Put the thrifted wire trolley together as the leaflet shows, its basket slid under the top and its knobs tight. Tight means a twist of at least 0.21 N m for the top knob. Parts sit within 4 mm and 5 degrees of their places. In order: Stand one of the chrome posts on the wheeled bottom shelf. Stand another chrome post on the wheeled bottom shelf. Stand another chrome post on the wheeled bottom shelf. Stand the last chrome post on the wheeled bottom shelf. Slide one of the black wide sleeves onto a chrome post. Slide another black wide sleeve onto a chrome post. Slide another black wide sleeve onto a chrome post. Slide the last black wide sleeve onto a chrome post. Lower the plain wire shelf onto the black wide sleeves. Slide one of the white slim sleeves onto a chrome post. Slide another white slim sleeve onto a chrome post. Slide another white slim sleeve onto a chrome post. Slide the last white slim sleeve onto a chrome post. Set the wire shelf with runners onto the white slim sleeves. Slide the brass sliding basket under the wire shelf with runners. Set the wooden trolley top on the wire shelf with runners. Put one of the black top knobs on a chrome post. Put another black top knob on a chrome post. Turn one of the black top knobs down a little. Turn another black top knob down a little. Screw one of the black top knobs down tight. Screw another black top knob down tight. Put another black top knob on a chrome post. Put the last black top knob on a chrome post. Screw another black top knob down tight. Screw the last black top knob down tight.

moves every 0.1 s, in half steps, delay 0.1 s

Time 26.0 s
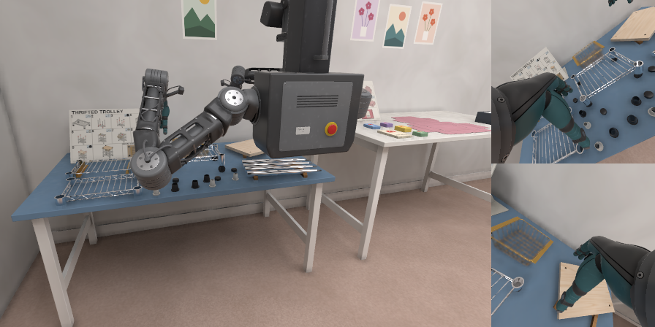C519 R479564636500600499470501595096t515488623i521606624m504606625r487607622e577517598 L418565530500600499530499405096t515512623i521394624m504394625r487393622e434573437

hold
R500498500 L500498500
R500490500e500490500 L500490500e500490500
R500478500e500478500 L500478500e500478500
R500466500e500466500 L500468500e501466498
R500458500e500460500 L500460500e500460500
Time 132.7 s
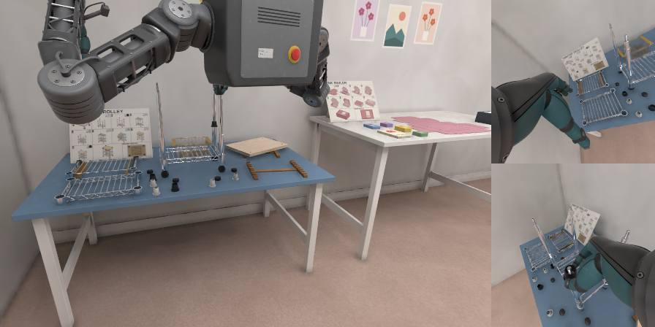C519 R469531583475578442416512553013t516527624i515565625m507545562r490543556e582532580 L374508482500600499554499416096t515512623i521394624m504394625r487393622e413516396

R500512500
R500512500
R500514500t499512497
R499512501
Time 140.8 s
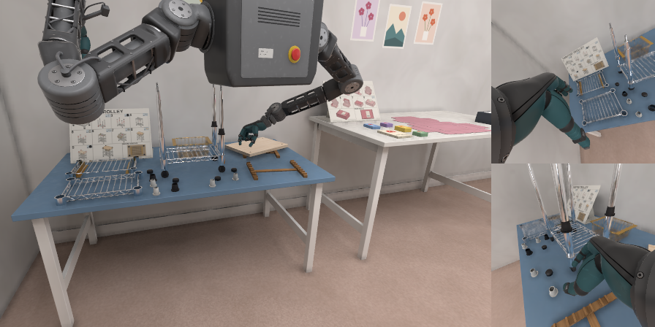C519 R499593576469578445413500549025t515519624i515575626m506544574r490540566e613515569 L374508482500600499554499416096t515512623i521394624m504394625r487393622e413516396

R431538389
R431538389499496501500
R431540389
R431540391500498500500
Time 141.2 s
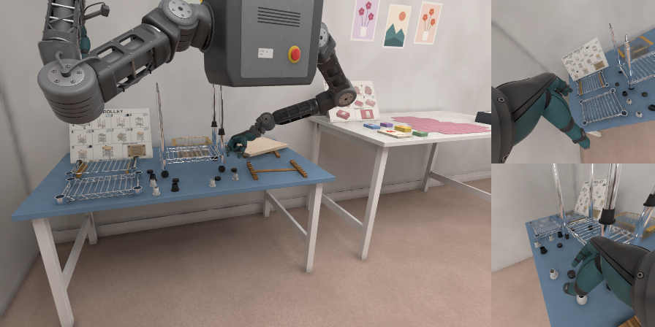C519 R485601554470577444412500547025t515519624i515575626m506544574r490540566e606528564 L374508482500600499554499416096t515512623i521394624m504394625r487393622e413516396

R427538398
R416534422500498500500
R403532452
R386528486
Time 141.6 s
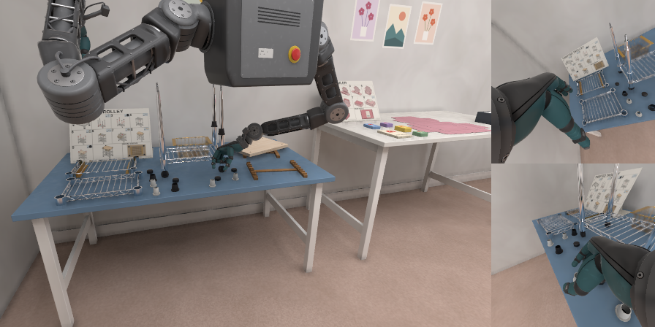C519 R469608535471577443411500546025t515519624i515575626m506544574r490540566e595545551 L374508481500600499554499416096t515512623i521394624m504394625r487393622e413516396

R375526507
R375522518
R382520519
R411514514
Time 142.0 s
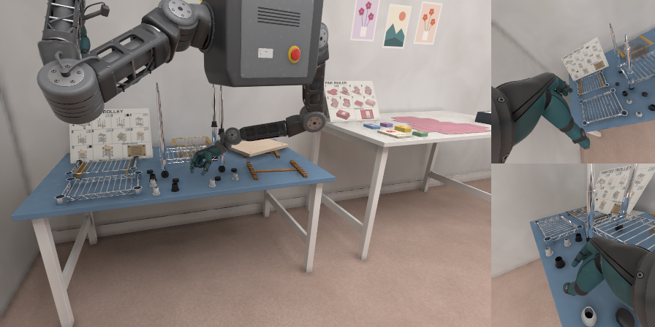C519 R445613536471577443411500546025t515519624i515575626m506544574r490540566e572554548 L374508482500600499554499416096t515512623i521394624m504394625r487393622e413516396

R440510510
R473506504
hold
R500500500
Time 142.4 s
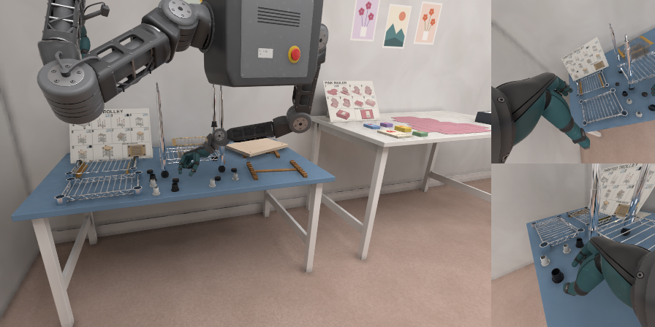C519 R434615537471577443411500546025t515519624i515575626m506544574r490540566e558555549 L374508482500600499554499416096t515512623i521394624m504394625r487393622e413516396

hold
hold
R493506493
R482512484
R467520468
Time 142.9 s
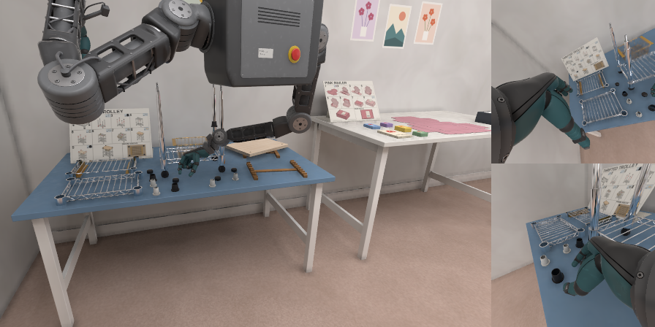C519 R433615537471577443411500546025t515519624i515575626m506544574r490540566e557555548 L374508482500600499554499416096t515512623i521394624m504394625r487393622e413516396

R457526461501500501500
R458532460
R467534468
R479536481
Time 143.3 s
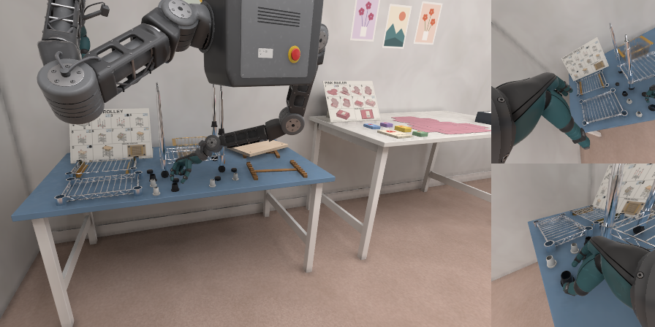C519 R425621529471577443411500546025t515519624i515575626m506544574r490540566e549556544 L374508481500600499554499416096t515512623i521394624m504394625r487393622e413516396

R490534490
R499526496
R500516497
R500508500
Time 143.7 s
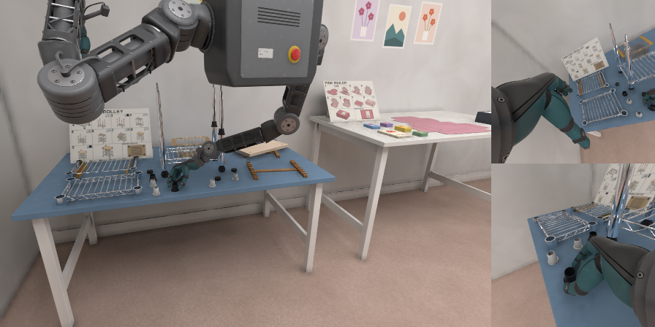C519 R423627527470577443411500546025t515519624i515575626m506544574r490540566e544556542 L374508482500600499554499416096t515512623i521394624m504394625r487393622e413516396

hold
R500500500
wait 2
Rt500505500i500494500
hold
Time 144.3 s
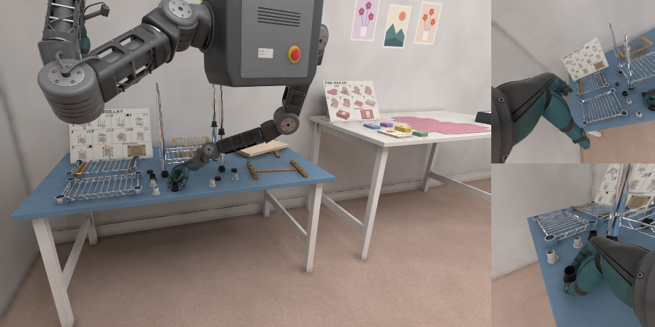C519 R423627527470577444411500546025t515519624i515575626m506544574r490540566e543556542 L374508482500600499554499416096t515512623i521394624m504394625r487393622e413516396

Rt500505500i500494500
Rt500504500i500494500
Rt500504500i500494500
Rt500504500i500494500
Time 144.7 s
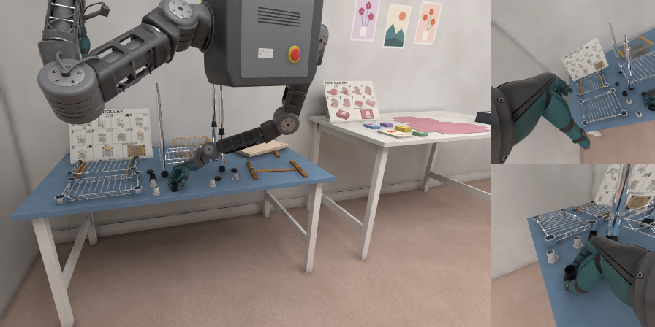C519 R423627527470577444411500546017t515524624i515568626m506544574r490540566e543556542 L374508482500600499554499416096t515512623i521394624m504394625r487393622e413516396

Rt500501499i500497499
Rt501506499i501493498m500500499r500500499
Rt501511497i502489496m500500497r500500497
Rt501513497i502489497
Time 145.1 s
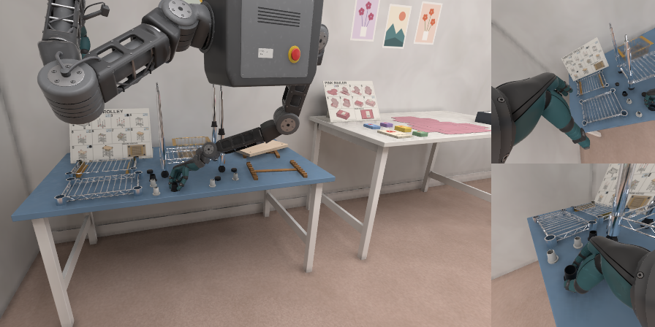C519 R423627527470577444411499546015t515525624i515565626m506544574r490540566e543556542 L374508482500600499554499416096t515512623i521394624m504394625r487393622e413516396

Ri501489497m500500497r500500497
Rm500500497r500500497
Rm500500497
Rm500500497r500500497
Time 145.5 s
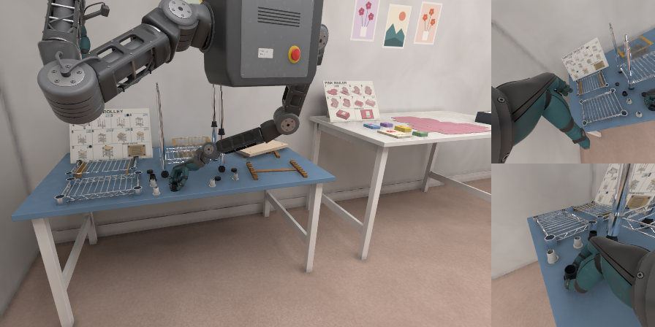C519 R423627527470577444411500546013t515526624i515564625m506544570r490540562e543556542 L374508482500600499554499416096t515512623i521394624m504394625r487393622e413516396

hold
R500498500m500500497r500501497
R499496499
R499492499m500500497r500501498
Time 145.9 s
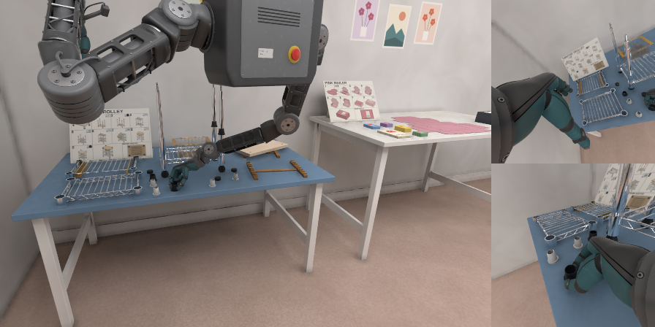C519 R423627527470577444411499546013t515526624i515564625m506544567r490541558e543556542 L374508482500600499554499416096t515512623i521394624m504394625r487393622e413516396

R499480499500498500500
R500464497m500501497r500501499
R500444503500502500500
R498426510499504499500
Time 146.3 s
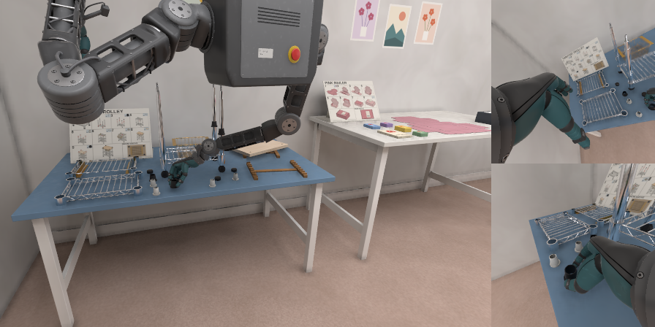C519 R423622527471577443411499545013t515526624i515564625m506545563r490542556e545556542 L374508482500600499554499416096t515512623i521394624m504394625r487393622e413516396

R497408523499510499500t500512497r499501499
R492394535500514500500
R492384544501520499500
R495380547501522499500
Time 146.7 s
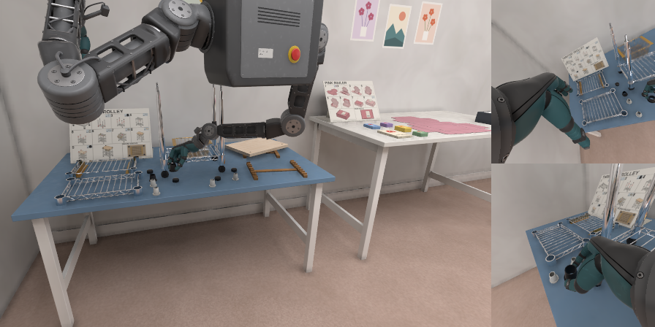C519 R422603532467577445414500552013t515526624i515564625m506545563r489543555e550558539 L374508482500600499554499416096t515512623i521394624m504394625r487393622e413516396

R502378548500522500500e512496527
R513378545500518500500e519488565
R525376546501516501500e521480585
R532378539500514500500e519482563
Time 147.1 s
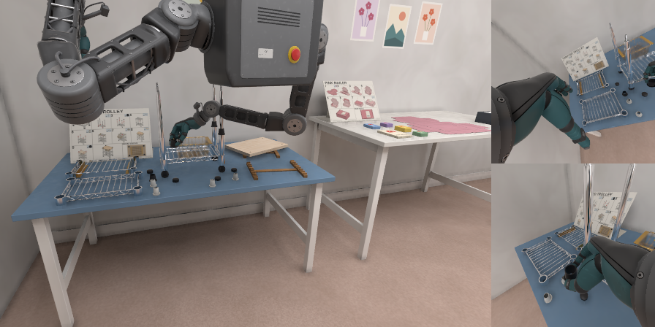C519 R424579542460577451423500563013t515526624i515565625m506545563r489543555e552557543 L374508482500600499554499416096t515512623i521394624m504394625r487393622e413516396

R535380533500514500500e511486540
R532378533500514500500e500490525
R521380539500516500500e480490525
R501382541500516500500e454484530
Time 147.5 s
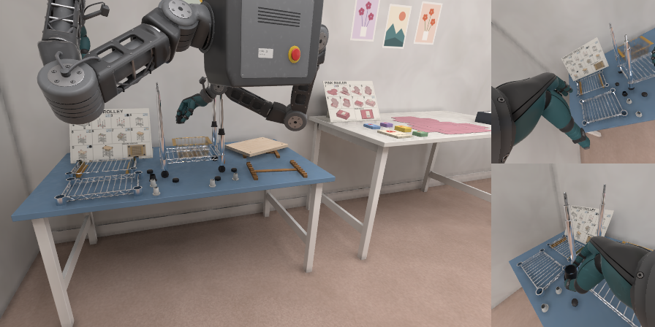C519 R430554549455577456430500571013t515526624i515565625m506545563r489543555e555554553 L374508481500600499554499416096t515512623i521394624m504394625r487393622e413516396

R477386542500518500500e435464563
R455388543500520500500e424436599
R447392546500522500500e422412615
R444398546500522500500e423400605
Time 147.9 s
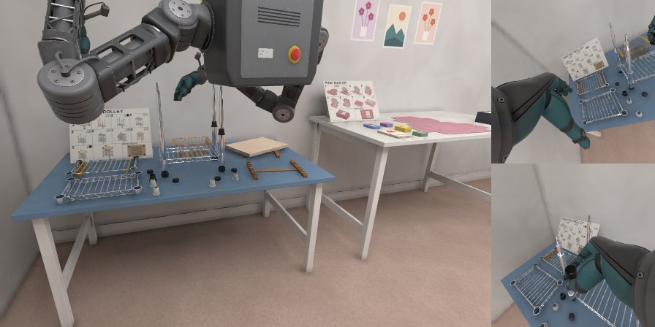C519 R425532558449577462440500580013t515526624i515565625m506545563r489543555e544547565 L374509481500600499554499416096t515512623i521394624m504394625r487393622e413516396

R454414536500518500500e438412574
R466438525500512500500e454442539
R481464515500508500500
hold
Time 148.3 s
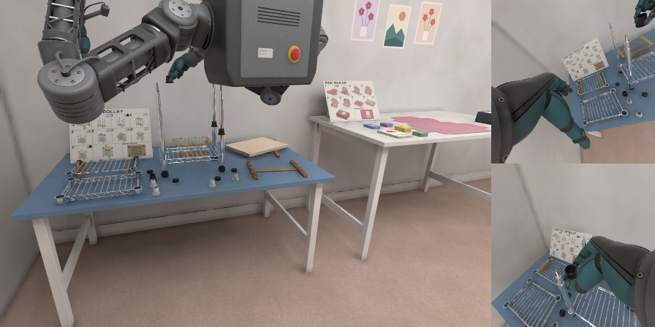C519 R416517564446577467449500586013t515526624i515565625m506545563r489543555e531530580 L374508482500600499554499416096t515512623i521394624m504394625r487393622e413516396

hold
R500500500
hold
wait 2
R489504497
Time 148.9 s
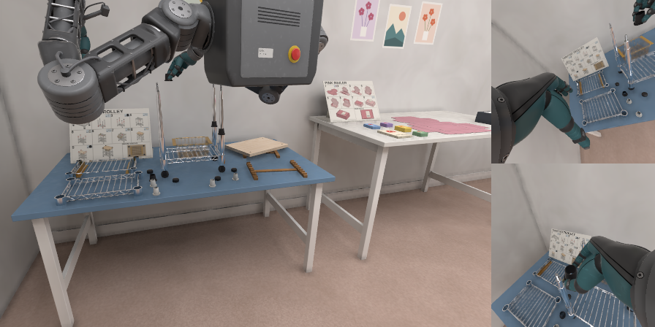C519 R416515565445577468450500586013t515526624i515565625m506545563r489543555e529529581 L374508482500600499554499416096t515512623i521394624m504394625r487393622e413516396

R475508494
R456512489500500503500
R446514485
R451514487
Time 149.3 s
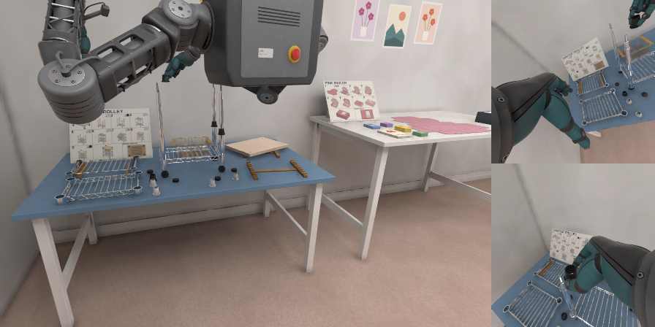C519 R411517564445577468450500586013t515526624i515565625m506545563r489543555e526529579 L374508482500600499554499416096t515512623i521394624m504394625r487393622e413516396

R463510491
R480506497
hold
hold
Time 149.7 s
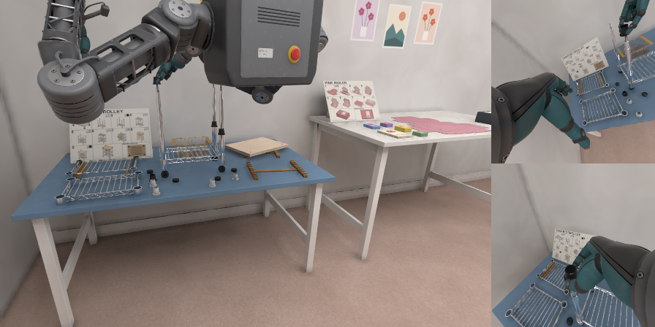C519 R404519562444577468450499586013t515526624i515565625m506545563r489543555e521528577 L374508482500600499554499416096t515512623i521394624m504394625r487393622e413516396

hold
R501502499
R501506499
R501510499499500499500
R500512500496500496500
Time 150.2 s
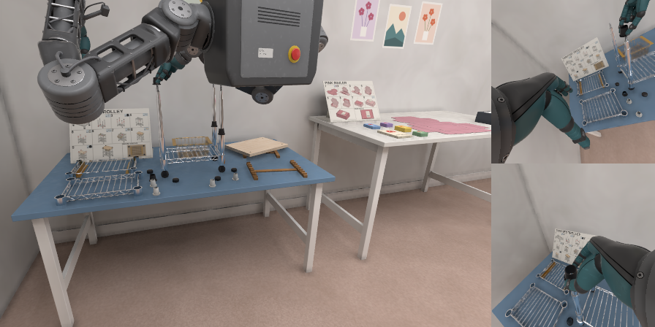C519 R404520562444577468450499586013t515526624i515565625m506545563r489543555e521529576 L374508482500600499554499416096t515512623i521394624m504394625r487393622e413516396

R499512501493500496500
R497512503493500496500
R499512504492500494500
R499512504492500494500
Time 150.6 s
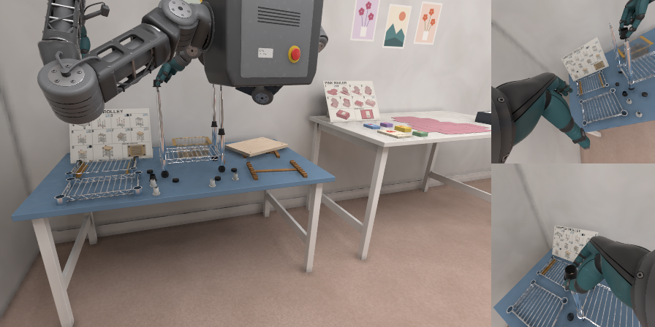C519 R404522562446577465450504586013t515526624i515565625m506545563r489543555e521529576 L374508482500600499554499416096t515512623i521394624m504394625r487393622e413516396

R497512506490500496500
R497512506492500497500
R497512506492500494500
R499512504492500494500e496496504
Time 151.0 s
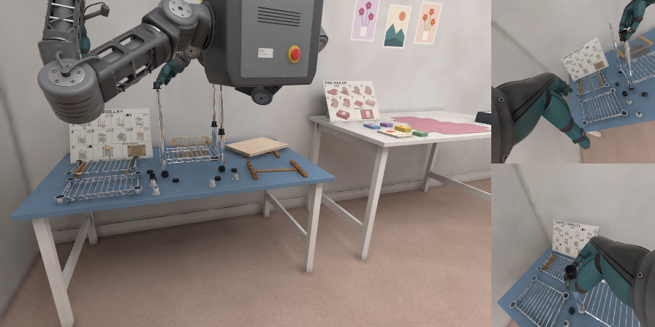C519 R403524563449576460450511586013t515526624i515565625m506545563r489543555e520530575 L374508482500600499554499416096t515512623i521394624m504394625r487393622e413516396

R497512506492500494500e497496503
R499512504493500496500e499498501
R499512501
R500512500
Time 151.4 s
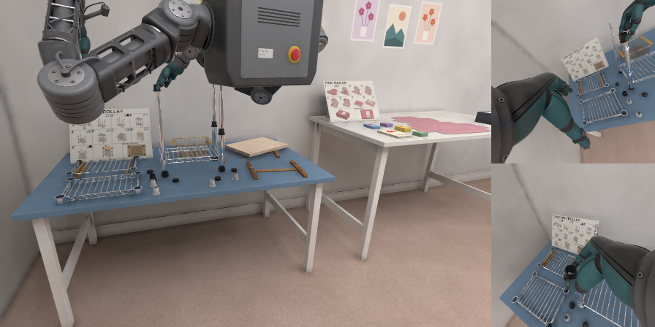C519 R403527563452576456450518585013t515526624i515564625m506545563r489543555e519529575 L374508482500600499554499416096t515512623i521394624m504394625r487393622e413516396

R500512500501500501500
R500512500506500503500
R501514499507500504500
R501514499507500504500
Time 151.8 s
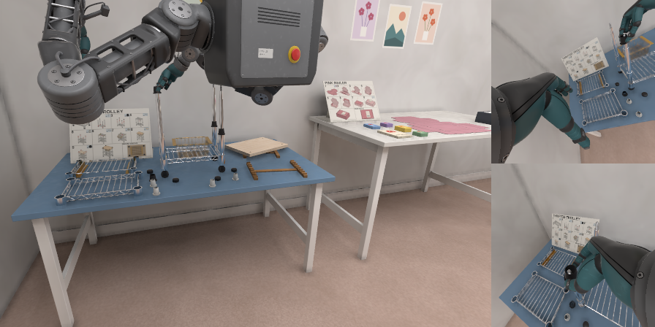C519 R403529563451576457450517585013t515526624i515564625m506545563r489543555e520530575 L374508482500600499554499416096t515512623i521394624m504394625r487393622e413516396

R501512499507500504500
R500510500507500504500
R500512500
R499514501
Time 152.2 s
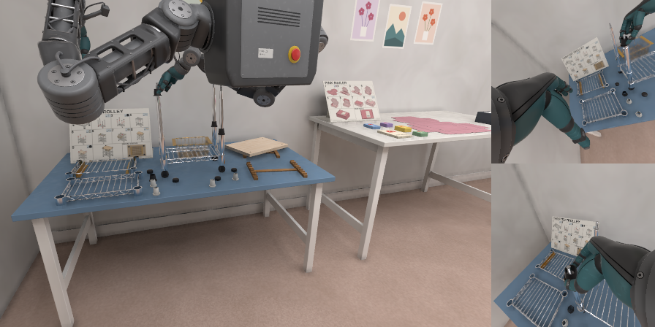C519 R403532563449576461450511586013t515526624i515564625m506545563r489543555e523532575 L374508482500600499554499416096t515512623i521394624m504394625r487393622e413516396

R499514501
R499512501
R499512501
R499512501
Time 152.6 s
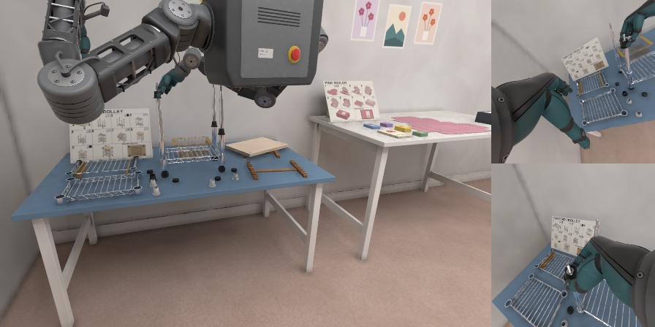C519 R403534563449576461450510586014t515526624i515564625m506545562r489543555e523533574 L374508482500600499554499416096t515512623i521394624m504394625r487393622e413516396

R500512503
R500510503499500499500
R500510503497500497500
R500498500499500499500
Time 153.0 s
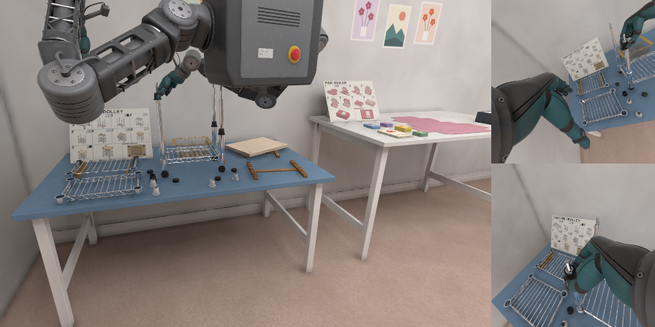C519 R403536563449576461450510586014t515525624i515563625m506545562r489543555e524533574 L374508482500600499554499416096t515512623i521394624m504394625r487393622e413516396

hold
hold
hold
R500500500
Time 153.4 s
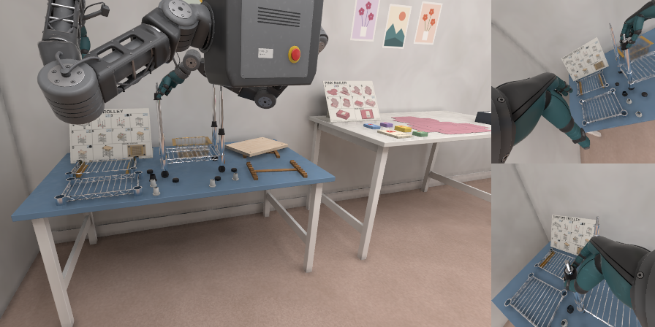C519 R403536563449576460450511586014t515525624i515563625m506545562r489543555e524533574 L374508482500600499554499416096t515512623i521394624m504394625r487393622e413516396

hold
R500502500499500499500
R500506503
R500508503499502499500
R500508503497502497500
R499508504497500497500
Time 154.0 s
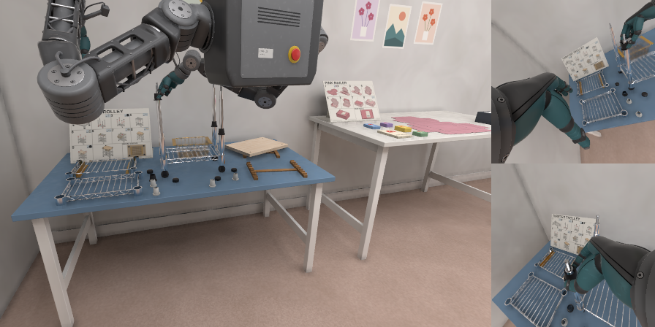C519 R403536563450576460450512586014t515525624i515563625m506545562r489543555e524533574 L374508482500600499554499416096t515512623i521394624m504394625r487393622e413516396

R499508504497500497500
R500506500501500501500
R501506496508500506500
R504506493514500509500
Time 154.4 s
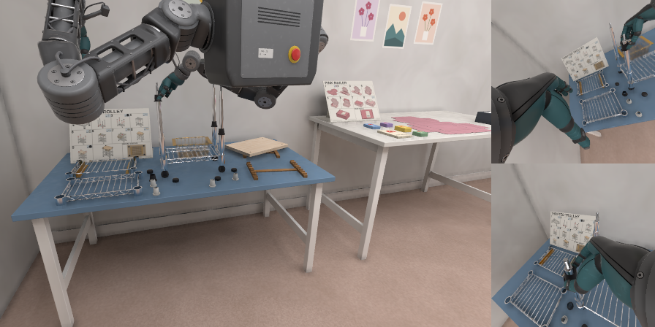C519 R403538563450576459450514586014t515525624i515563625m506545562r489543555e523534573 L374508481500600499554499416096t515512623i521394624m504394625r487393622e413516396

R507506490517500509500
R506504489514500509500
R503504492508500506500
hold
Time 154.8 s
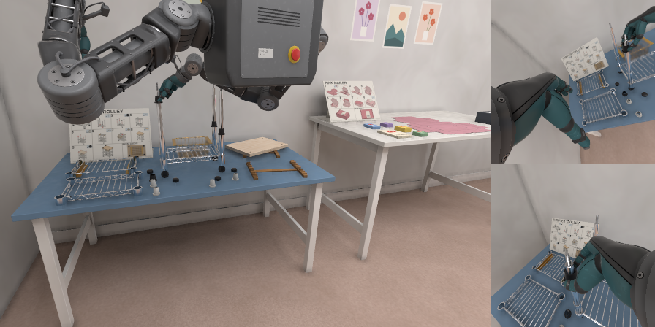C519 R404539562446577467450502587014t515525624i515564625m506545562r489543555e527536573 L374508482500600499554499416096t515512623i521394624m504394625r487393622e413516396

R500500500
hold
hold
R500512500
